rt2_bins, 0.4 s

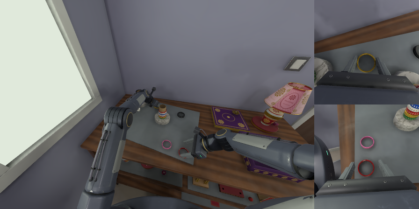R 366 -138 51, 23 60 -77, 94 -35 0, 72. L 763 27 39, 49 -42 -76, -64 -77 0, 56. Base. Camera 59 2 598, 78 3 -62, 3 -100 0

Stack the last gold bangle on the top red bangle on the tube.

0 128 128 128 128 128 128 88 114 123 191 128 128 123 148 128 128 128
